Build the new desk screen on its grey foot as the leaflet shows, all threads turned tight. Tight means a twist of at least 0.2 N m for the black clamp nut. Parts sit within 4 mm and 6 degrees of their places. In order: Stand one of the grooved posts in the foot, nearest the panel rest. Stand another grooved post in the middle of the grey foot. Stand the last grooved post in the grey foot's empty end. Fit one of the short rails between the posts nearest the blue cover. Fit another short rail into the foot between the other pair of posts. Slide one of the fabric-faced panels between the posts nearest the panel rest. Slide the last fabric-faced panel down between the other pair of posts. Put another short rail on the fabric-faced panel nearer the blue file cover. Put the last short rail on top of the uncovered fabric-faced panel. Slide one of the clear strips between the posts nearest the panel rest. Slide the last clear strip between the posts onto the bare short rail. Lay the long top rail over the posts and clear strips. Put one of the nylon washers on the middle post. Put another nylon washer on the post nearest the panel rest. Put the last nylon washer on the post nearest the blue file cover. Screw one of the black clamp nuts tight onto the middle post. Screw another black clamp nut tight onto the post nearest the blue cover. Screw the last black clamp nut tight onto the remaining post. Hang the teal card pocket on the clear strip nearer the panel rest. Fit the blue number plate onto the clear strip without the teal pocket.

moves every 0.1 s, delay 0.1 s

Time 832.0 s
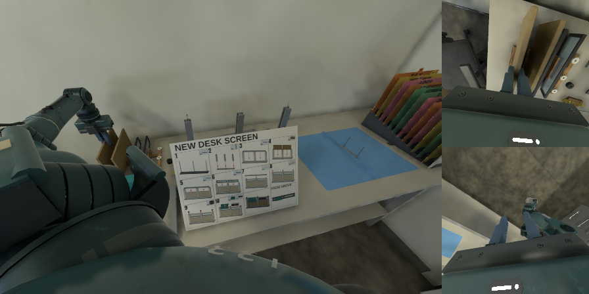C542 R612575217502600499459500409034e605541144 L376616385500600501597500523009e396559312 E541542

L503443500500501500500
L506440500500503500500
L517441502500507500500
L529445504500511500500
L542455506500515501500
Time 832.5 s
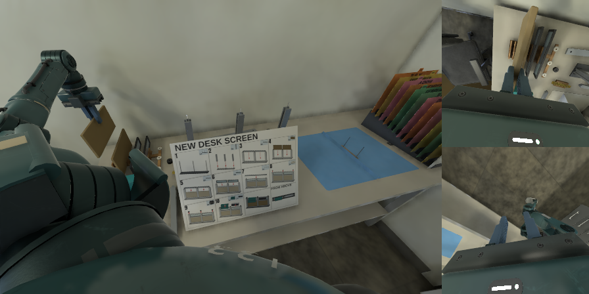C542 R612575217502600499459500409034e605541144 L381586386500600502599500516009e396553313 E541542

L551465507501519500500
L557475507501522500500
L560481508501523499500
L562484508500523499500
L562484508501523499500
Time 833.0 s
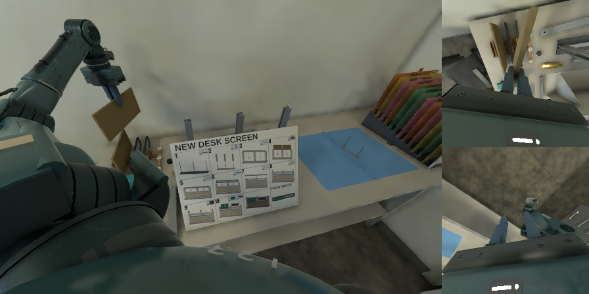C542 R612575217502600499459500409034e605541144 L412570389500600503597501476009e400546320 E541542

L562484508501524499500
L562483508501524499500
L563483509501524499500
L562484508501523499500
L562483508501523499500e527473520
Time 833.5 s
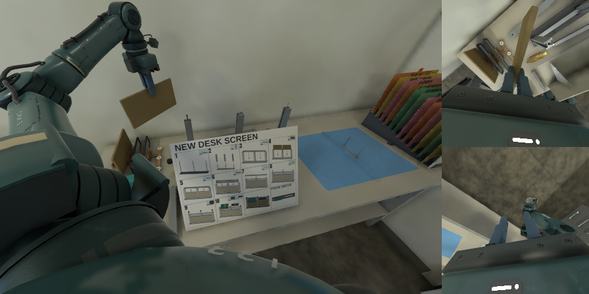C542 R612575217502600499459500409034e604541144 L441563393502600504581501441009e407538328 E541542

L563483508501523499500
L562482508501523499500
L562484507500523499500
L562483508501523499500
L560486508501523499500
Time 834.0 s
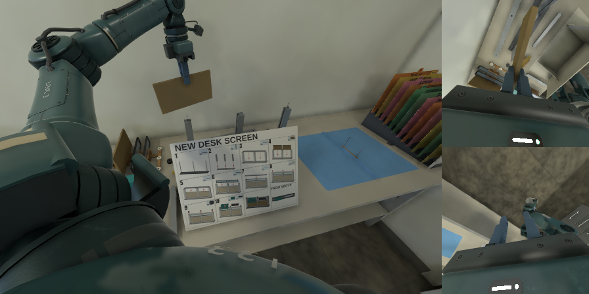C542 R612575217502600499459500409034e605541144 L474554397505600503550500413009e424525338 E541542

L554501506501520499500e539489512
L545517505500517498500e530497509
L526527503500510499500e513505505
L510529502
L501525500
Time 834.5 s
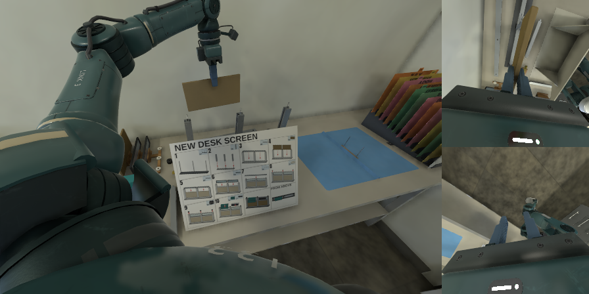C542 R612575217502600499459500409034e604541144 L496560399507600502523500403009e442521344 E541542

L499519500
L499510500
hold
hold
hold
hold
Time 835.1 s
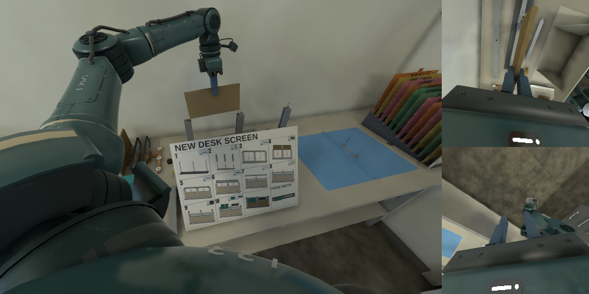C542 R612575217502600499459500409034e604541144 L496566399507600502523500403009e440524345 E541542

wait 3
L499501501
L500503501
L500505501
L501505500
L500505500
L499505499
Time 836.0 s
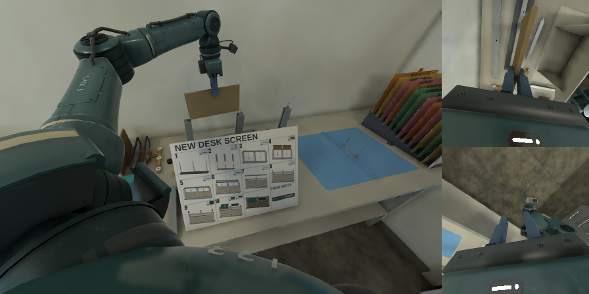C542 R612575217502600499459500409034e604541144 L496568400507600502523500403009e440525345 E541542

L498505499
L498505500
L498505500
L500504500500500501500
L501504500500500502500
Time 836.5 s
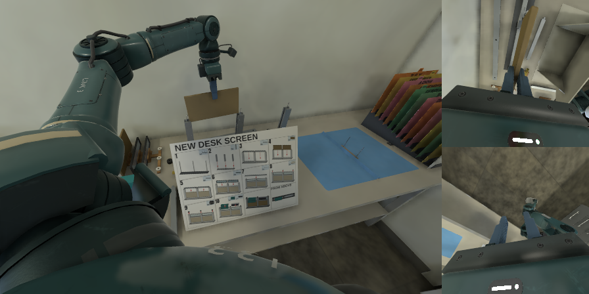C542 R612575217502600499459500409034e604541144 L495571399507600502523500403009e439526345 E541542

L502505500500501503500
L501504500
L500502500499500501500
L500500500
hold
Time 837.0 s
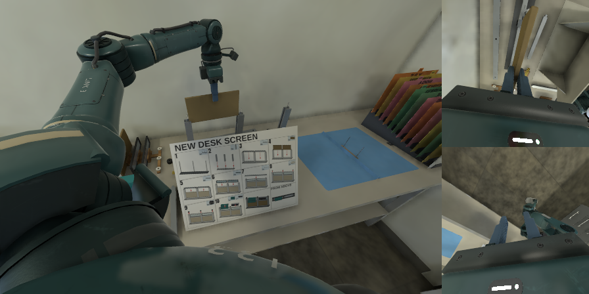C542 R612575217502600499459500409034e604541144 L495573399504600501523500403009e440526345 E541542

hold
L502505500500500502500
L503512501500500504500
L503521501
L502526501
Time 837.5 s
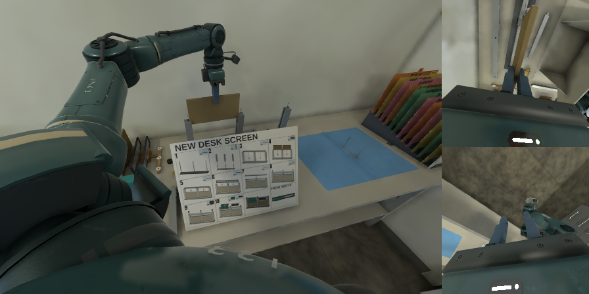C542 R612575217502600499459500409034e604541144 L496576400501600501523500403009e442527346 E541542

L500533500e498509501
L500536500500500500500e499509501
L500538500e501510502
L500538500
L500537500
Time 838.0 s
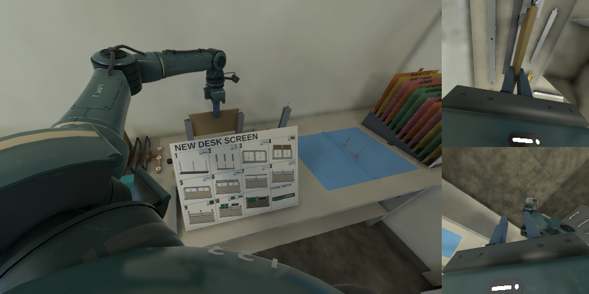C542 R612575217502600499459500409034e604541144 L497596400501600500523500403009e443533347 E541542

L500536500
L500534500
L500530500
L500522500
L500514500
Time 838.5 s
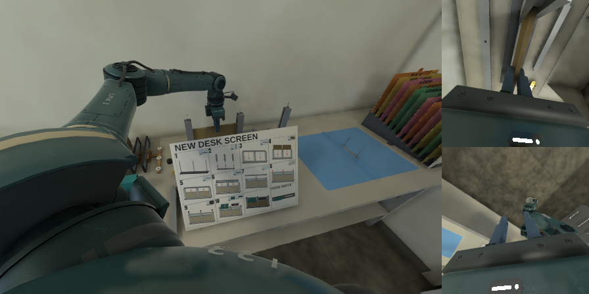C542 R612575217502600499459500409034e604541144 L497613400501600500523500403009e444540348 E541542

L500509500
L500507500
L500505500
hold
hold
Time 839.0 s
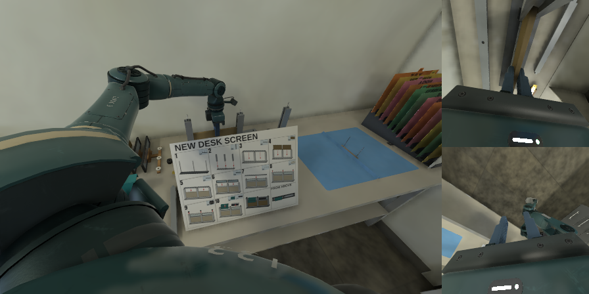C542 R612575217502600499459500409034e605541144 L497616400501600500523500403009e445541348 E541542

hold
L500500500500500500514
hold
hold
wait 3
L500490500500500500506
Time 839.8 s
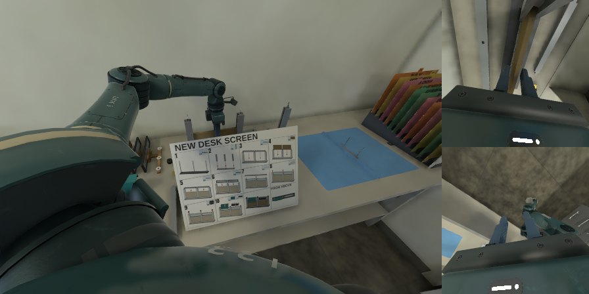C542 R612575217502600499459500409034e605541144 L497616400501600500523500403023e445541348 E541542

L500480500e497490499
L499471500e496486499
L496469501500499500500
L484474505500494500500
L470482510500488500500
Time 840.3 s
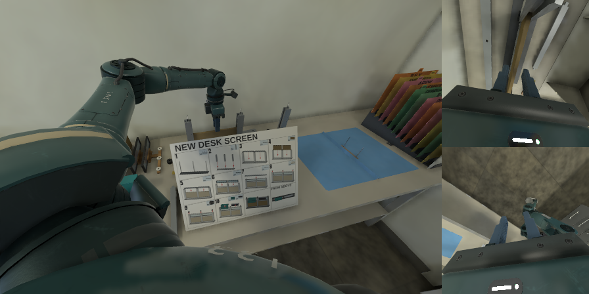C542 R612575217502600499459500409034e604541144 L496606400501600501523500403029e443537347 E541542

L453494515499482500500
L442500518499478500500
L437503519500476500500
L437503518500476500500e481503493
L436503515500475500500e482501492
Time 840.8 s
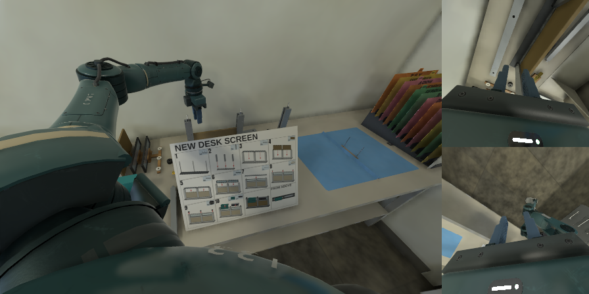C542 R612575217502600499459500409034e604541144 L472602407501600500553500415029e432537344 E541542

L435503511500474501500
L434503505500474501500
L434503498500474500500
L434504490500473500500
L436504483500473500500
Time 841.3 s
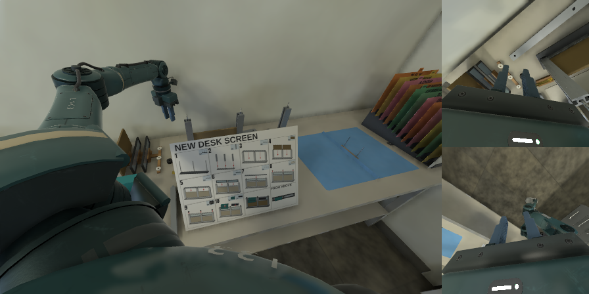C542 R612575217502600499459500409034e604541144 L439603412501600500585500448029e421539339 E541542

L439503476500474500500
L441503471500474501500
L443503468500475501500
L445503467500476500500
L448503468500477500500e475512467
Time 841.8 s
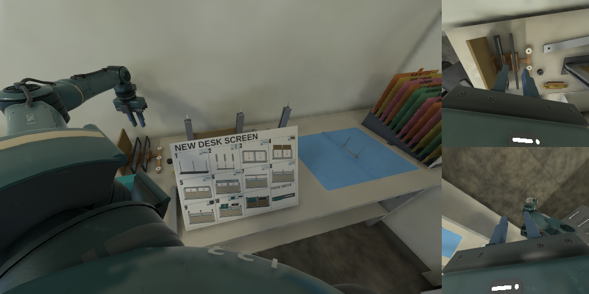C542 R612575217502600499459500409034e605541144 L407605400500600501600500492029e403543324 E541542

L455504473500480500500e482512474
L470509481500486500500
L486513491499494500500
L495510497499498500500
L499504500
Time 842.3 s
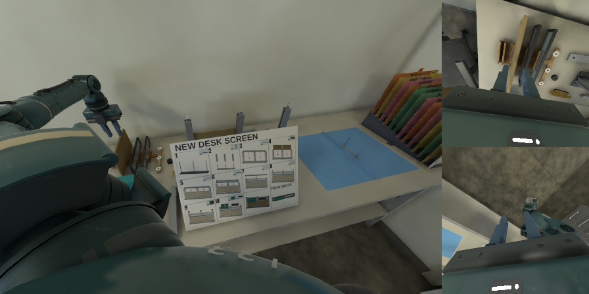C542 R612575217502600499459500409034e605541145 L388609388500600501598500522029e395548313 E541542

hold
hold
L501509500
L501518500
L500521500500500501500
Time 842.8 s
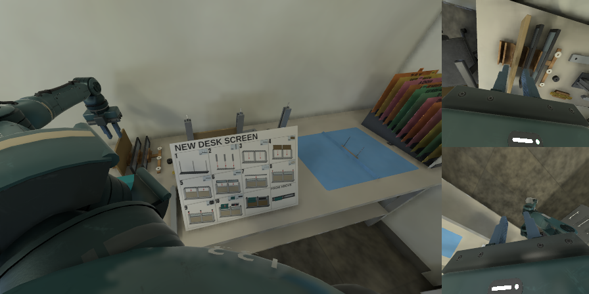C542 R612575217502600499459500409034e604541144 L387611388500600501597499522029e395548313 E541542

L501519500
L501517500
L500515500
L500509500
hold
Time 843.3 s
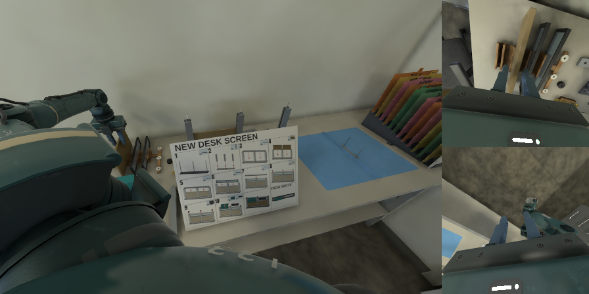C542 R612575217502600499459500409034e604541144 L388621388500600500597500522029e396547315 E541542

hold
L500500500500500500471
L500500500
hold
hold
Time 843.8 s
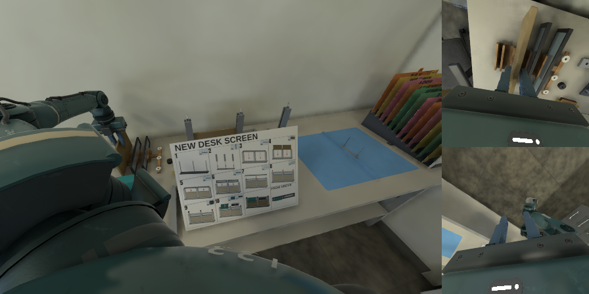C542 R612575217502600499459500409034e604541144 L388621388500600500597500522015e396547315 E541542

hold
hold
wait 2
L500490500
L500479500
L500465500
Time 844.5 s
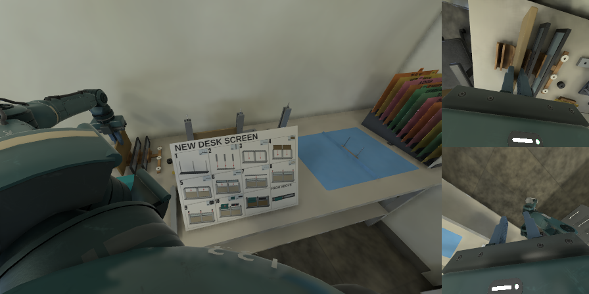C542 R612575217502600499459500409034e605541144 L388619388500600500597500522009e396547314 E541542

L501454500
L506446500500499500500e498502496
L513447500500498500500
L525452501501496500500
L537459502500494501500
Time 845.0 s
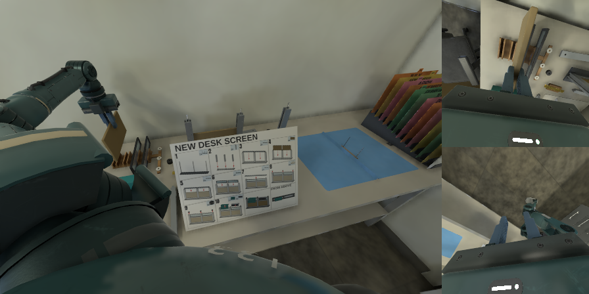C542 R612575217502600499459500409034e604541144 L391595388500600501597500525009e395548312 E541542

L546465502500492500500
L550471502500492500500
L551473502501492500500
L551473502501492500500
L552472502501491499500
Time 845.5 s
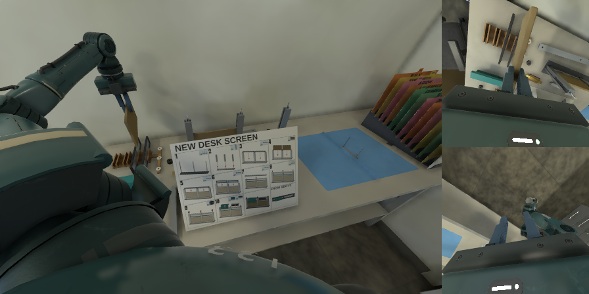C542 R612575217502600499459500409034e604541144 L415578389498600502593501538009e397545317 E541542

L552473502500491500500
L552475502500491500500
L553477501500492500500
L553478501501491500500
L554479502501491500500
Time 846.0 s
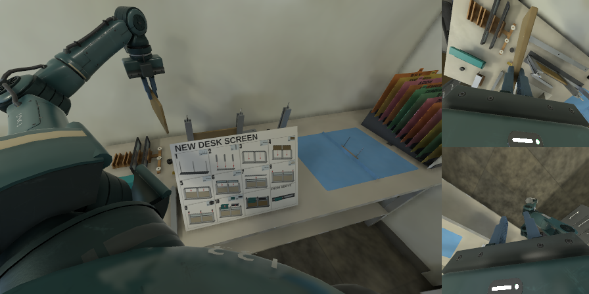C542 R612575217502600499459500409034e604541144 L443565389497600503586501552009e406539327 E541542

L554482502501491500500
L555484502500491500500
L556486502501491500500e535482520
L557487502501491500500
L556488502501490500500
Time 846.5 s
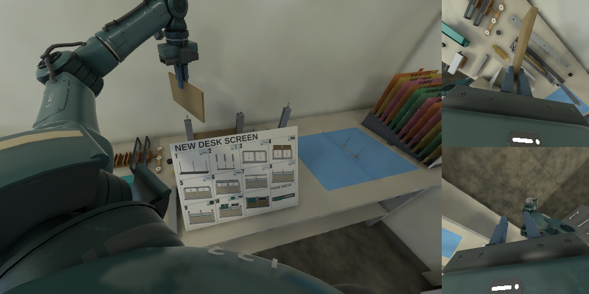C542 R612575217502600499459500409034e605541144 L474555390496600504575500566009e426529340 E541542

L557491502500490500500
L557493502501491500500
L558494502501491500500
L558494501501491501500e551481506
L557495502501491501500e553481502
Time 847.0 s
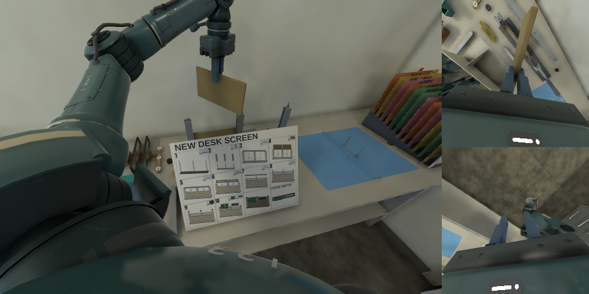C542 R612575217502600499459500409034e605541145 L501551391495600504563500577009e445524346 E541542

L553497502501491500500e551487499
L546504501501492500500
L530511501501495500500
L513515501
L502511501
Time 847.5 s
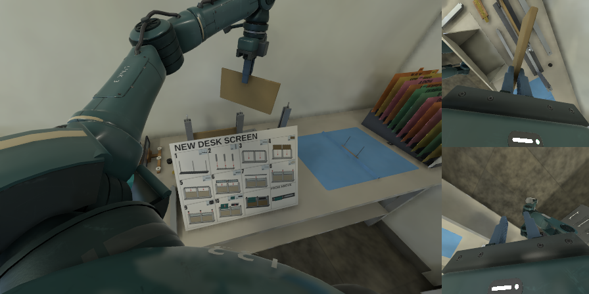C542 R612575217502600499459500409034e604541144 L523553391493600504553500585009e468519346 E541542

hold
hold
hold
L500500500 B501499501
B502497503
B504494505
